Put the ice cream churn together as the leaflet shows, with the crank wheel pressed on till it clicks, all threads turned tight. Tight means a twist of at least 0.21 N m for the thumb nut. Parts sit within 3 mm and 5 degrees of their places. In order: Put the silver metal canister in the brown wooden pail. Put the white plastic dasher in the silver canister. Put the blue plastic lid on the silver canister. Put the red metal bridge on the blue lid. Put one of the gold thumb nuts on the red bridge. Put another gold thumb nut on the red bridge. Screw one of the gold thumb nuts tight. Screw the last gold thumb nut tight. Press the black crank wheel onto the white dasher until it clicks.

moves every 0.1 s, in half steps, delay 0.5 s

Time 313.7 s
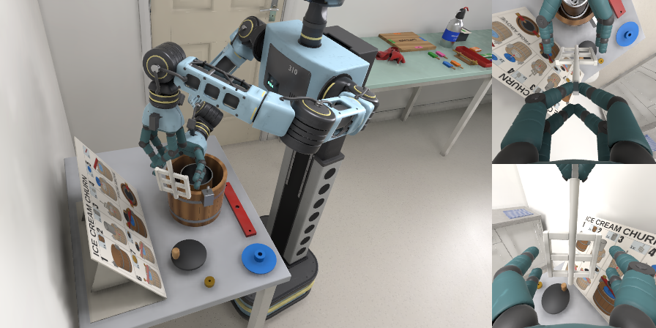C542 R481675423469526408405497531100t518442631i519558631m481558631r481441631e489682547 L475647407496599487594499467001t518511630i519494631m481496630r481505630e550610398

R456512553567458571500 L529496580497542510500e518494487
R456512553566454566500 L535496602495554511500e516496489
R456510553565450564500 L540496616492562513500
R456510553564446560500 L541496625490566514500
R457512550565442557500 L540498623488566514500
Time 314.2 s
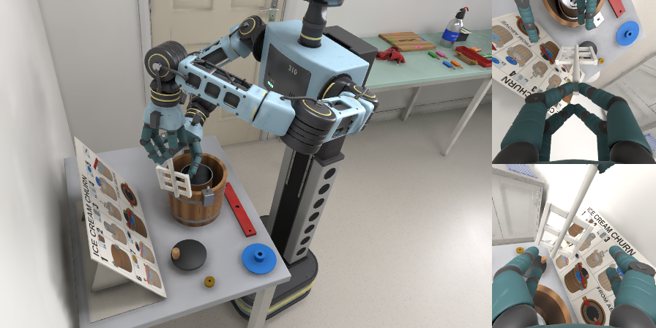C542 R476676435469541414411455510100t518442631i519558631m481558631r481441631e476669555 L475647409495599486593500463001t518511630i519494631m481496630r481505630e550610397

R457512550565438554500 L537500616488562514500
R457512550566436552500 L534502601488554511500
R458512549563432548500 L531506586489546508500
R458512549563430544500 L524510566490536507500
R458512549562426540500 L517514549493526505500e490498510
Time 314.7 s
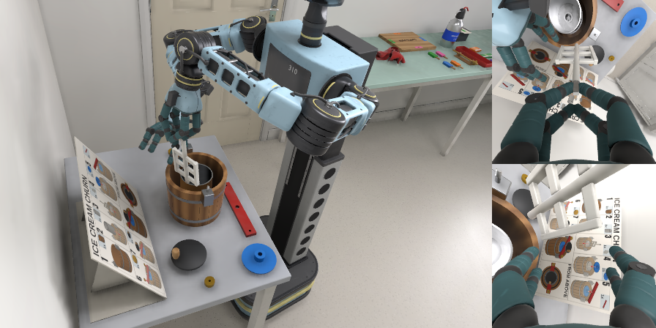C542 R467679446469563429448426456100t518442631i519558631m481558631r481441631e467649560 L481647429481597485573504432001t518511630i519494631m481496630r481505630e554609395

R460512548561426535500 L512514531497516502500e493498507
R462510544558428530500 L509512516498508501500
R467510540552436525500
R473508534543446519500
R481506525531458513500 L503500500
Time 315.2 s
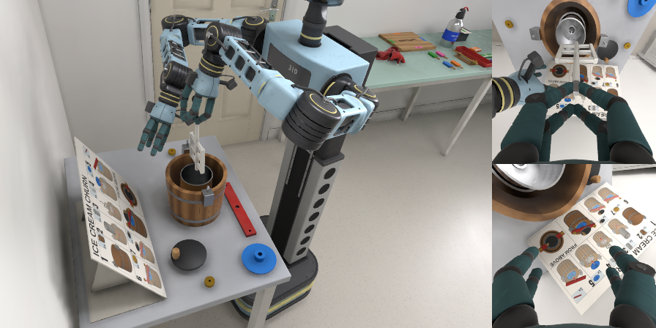C542 R458683457471581449505448415100t518442631i519558631m481558631r481441631e465638561 L487648450468594486542501409001t518511630i519494631m481496630r481505630e551607398

R487504516523470508500
R494502509
R498500504507492503500
R501498502
hold
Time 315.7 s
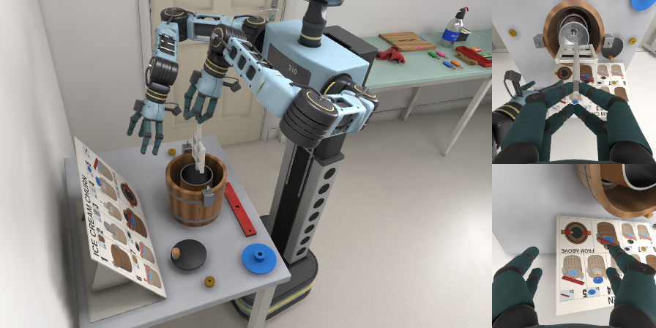C542 R449686467473591469555488417100t518442631i519558631m481558631r481441631e464632560 L489650454466593487536500407001t518511630i519494631m481496630r481505630e550607399

hold
hold
hold
L503498498
hold
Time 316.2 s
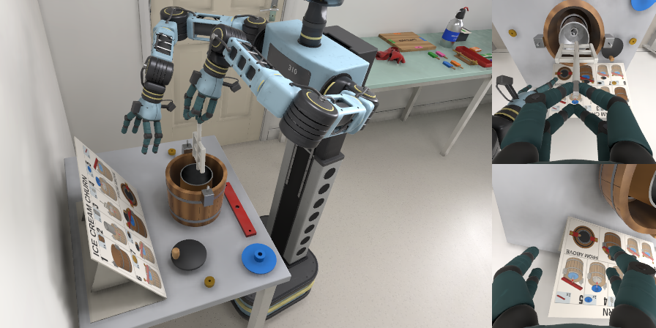C542 R447686469474593475566499425100t518442631i519558631m481558631r481441631e464631559 L488650454466593487536500407001t518511630i519494631m481496630r481505630e550607399

Li500539465
hold
hold
L503502500
L503504500
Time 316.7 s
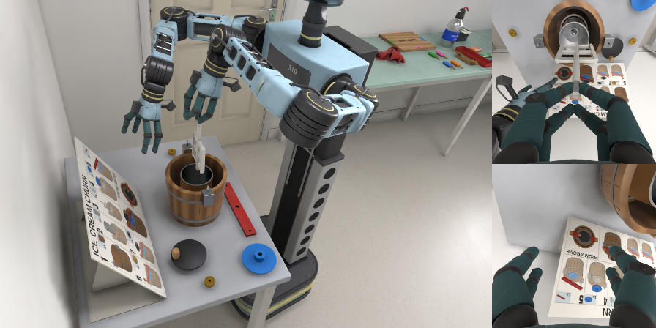C542 R447686469474593475566499425100t518442631i519558631m481558631r481441631e464631559 L488650454466593487536500407001t518511630i519494631m481496630r481505630e550607398

L504510499
L504516499
L502524499
L502528499498498501500
L502530499
L502528499
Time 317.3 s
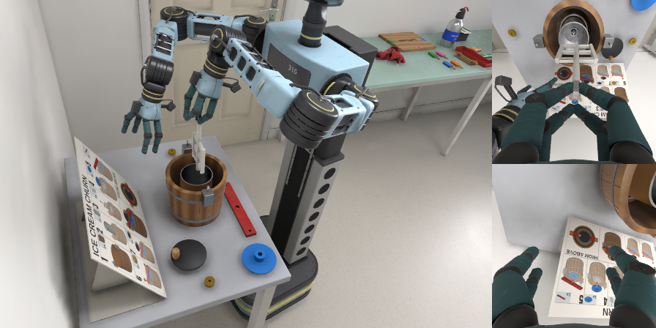C542 R447686469474593475566499425100t518442631i519558631m481558631r481441631e464631559 L489651453466593487536500407001t518511630i519494631m481496630r481505630e550607398

L503522500499498498500
L503514500
L503506500
hold
L503500500
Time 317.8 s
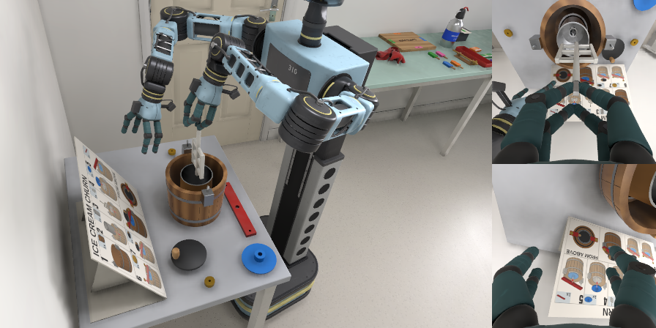C542 R447686469474593475566499425100t518442631i519558631m481558631r481441631e464631559 L488656453466593486537499407001t518511630i519494631m481496630r481505630e550609398

hold
Lt500474485i500539464
hold
L503506500
L501520502498500501500
L502536503
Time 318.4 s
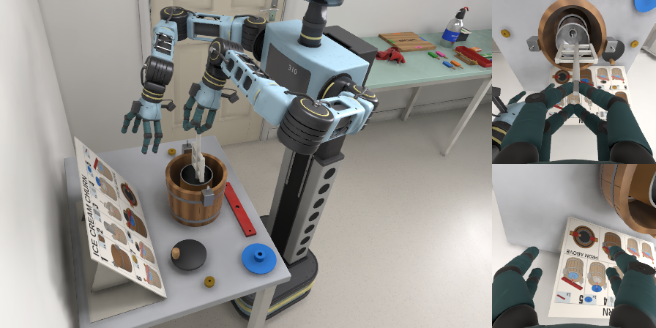C542 R447686469474593475566499425100t518442631i519558631m481558631r481441631e464631559 L488659453467593485537498407001t518511630i519494631m481496630r481505630e549611398

L502552503
L504568502
L503582500e493532497
L503590498e493536497
L504604495t501477487i500542466e492544499
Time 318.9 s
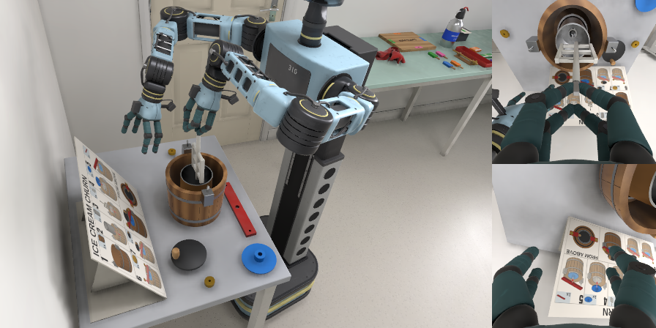C542 R447686469474593475566499425100t518442631i519558631m481558631r481441631e464631559 L488661453466593485537498407001t518511630i519494630m481496630r481505630e549611398

L503608483t502482491i500547464e493548497
L501572487i500539468e496532498
L504546499t501508507i500502501m500500501r500499501
L507534507
L505526507t500506506
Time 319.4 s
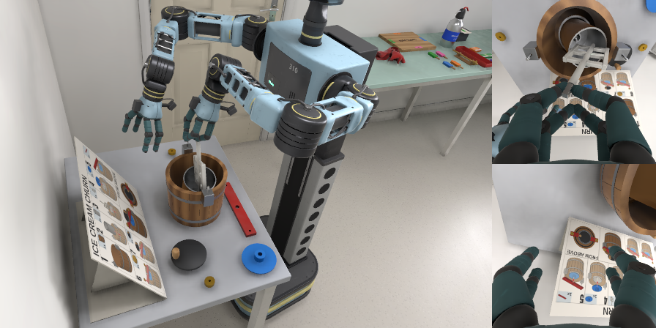C542 R448686470473593475566499425100t518442631i519558631m481558631r481441631e464631559 L489673455467593484537497407000t517500624i519494630m481496630r481505630e547616398

L503522500t500500503
L500514497t500498500i500506498m500506498r500495498
Lt500486493i500523487m500524487r500477487
Lt500489494i500519490m500519490r500481490
Lt500496498i500508496m500509496r500491496
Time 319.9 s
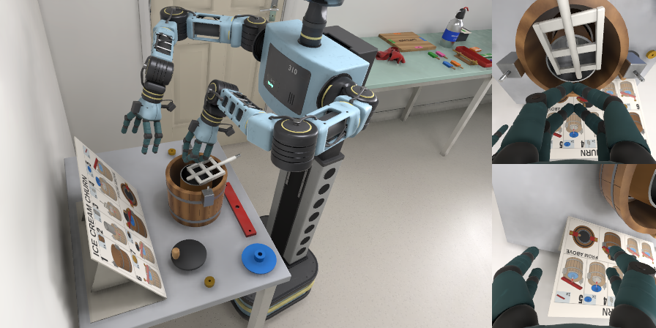C542 R448686469473593475566499425100t518442631i519558631m481558631r481441631e464631559 L488688453466593484537498407000t519507630i519493632m481493632r481507632e546623398

Lt500499499i500505497m500505497r500495497
L506500501502498496500t500510502i500493501m500493501r500506501
L508500501504496492500t500532503i500469503m500469503r500531503
L511500505505494489500t500547500i500451500m500452500r500548500
L511500505506494488500t500540498i500455498m500455498r500545498
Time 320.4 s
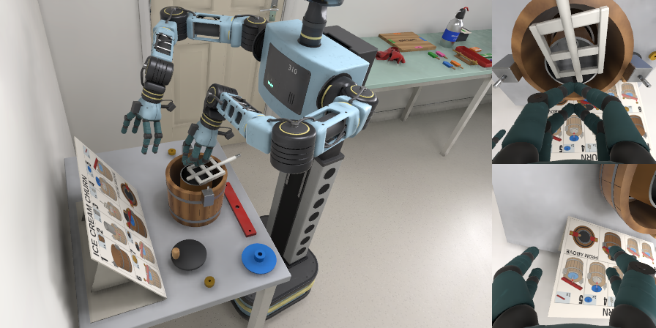C542 R447686469474593475566499425100t518442631i519558631m481558631r481441631e464631559 L488691453466593484537498407000t519506631i519495632m481495632r481506631e546625398

L513500505506494488500m500471496
L513500505506494488500m500487497r500513497
L513500505506494488500
L511500505506494488500i500499500m500499500r500501500
L511500505505494487500
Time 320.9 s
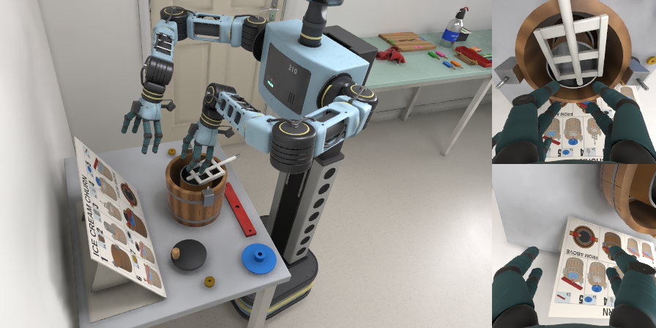C542 R447686469474593475566499425100t518442631i519558631m481558631r481441631e464631559 L489691454471594486539498408064t519543634i519463635m481463635r481537635e546625398

L513500505505494487500
L513500505505494487500
L513500505506494488500
L511500505506494488500
L512502504505494487500
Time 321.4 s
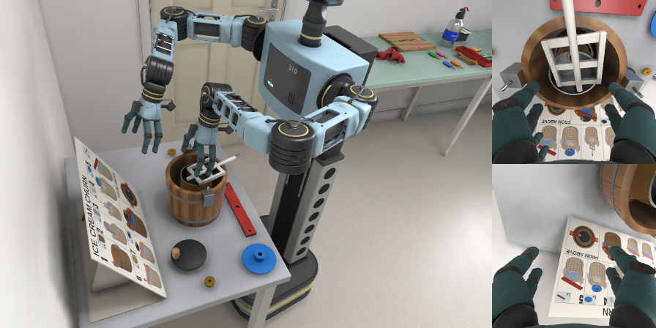C542 R447686469474593475566499425100t518442631i519558631m481558631r481441631e464631559 L491691455480597489543499410098t519557631i519443631m481443631r481557631e545626398

L512502504505494487500
L513502505504494488500
L512500506504494488500
L512500506504494488500
L512500504505494487500
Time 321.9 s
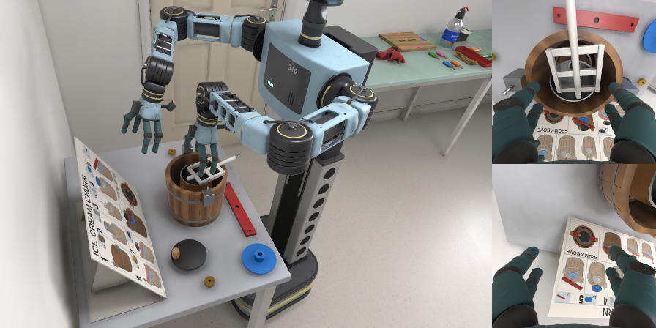C542 R447686469474593475566499425100t518442631i519558631m481558631r481441631e464631559 L494691456489599492547498412097t519557631i519444632m481443631r481557631e545627399

L512500504505494487500
L512500504505494487500
L513502505504494488500
L513502505504494488500
L512500506504494488500
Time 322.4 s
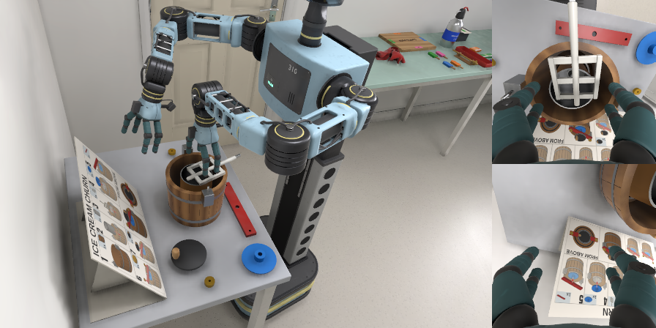C542 R447686469474593475566499425100t518442631i519558631m481558631r481441631e464631559 L496692457499600495551496414097t519557631i519444632m481443631r481557631e544628400

L510500503
L506500501501496494500
hold
hold
hold
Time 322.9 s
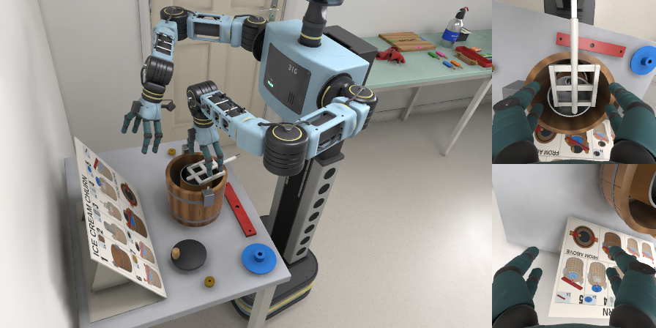C542 R447686469474593475566499425100t518442631i519558631m481558631r481441631e464631559 L498692458509600498554494416097t519557631i519444632m481443631r481557631e543629401

L503504500
L506510501
L507520500
L509528499
L509532499502500499500
L507530500
